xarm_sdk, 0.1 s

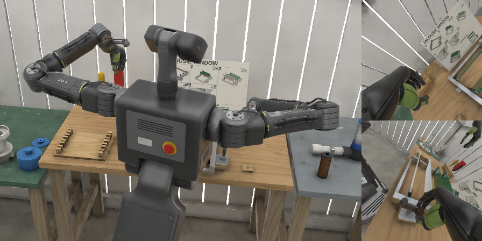R 356 -120 102, 1 2 -100, -2 100 2, 17, tips 15 30 124, 24 61 125, 7 63 126, -10 43 56, -22 42 51. L 420 395 301, 0 0 -100, -100 0 0, 26, tips 15 -26 125, 21 -67 125, 4 -67 125, -13 -68 122, -28 -70 109. Base. Camera -1128 -482 1134, 80 30 -52, 37 -93 3
right.set_servo_cartesian([356.1, -119.9, 101.9, 179.1, 0.8, -178.7])
right.set_gripper_position(152)
right.move_thumb(14.7, 29.8, 124.2)
right.move_index(24.5, 61.2, 124.8)
right.move_middle(6.5, 62.6, 125.7)
right.move_ring(-10.3, 43.0, 56.0)
right.move_little(-22.3, 42.1, 50.9)
left.set_servo_cartesian([419.7, 394.9, 301.3, 179.8, 0.2, -90.2])
left.set_gripper_position(230)
left.move_thumb(15.0, -26.2, 124.7)
left.move_index(21.3, -67.5, 125.3)
left.move_middle(3.7, -67.0, 125.1)
left.move_ring(-13.0, -67.9, 121.7)
left.move_little(-27.7, -69.6, 109.5)
base.move(0.0, 0.0, 0.0)

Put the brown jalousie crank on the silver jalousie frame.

right.set_servo_cartesian([351.7, -117.6, 93.8, 179.1, 0.7, -175.5])
right.set_gripper_position(23)
right.move_thumb(17.0, 47.7, 118.6)
right.move_index(22.5, 53.2, 122.8)
right.move_middle(6.1, 53.1, 122.1)
right.move_ring(-10.6, 42.5, 55.8)
right.move_little(-21.7, 41.7, 50.8)
left.set_servo_cartesian([419.9, 394.9, 301.2, 179.7, 0.2, -90.1])
left.set_gripper_position(229)
left.move_thumb(15.1, -26.0, 124.7)
left.move_little(-27.7, -69.8, 109.5)
base.move(-0.2, 0.1, 0.0)
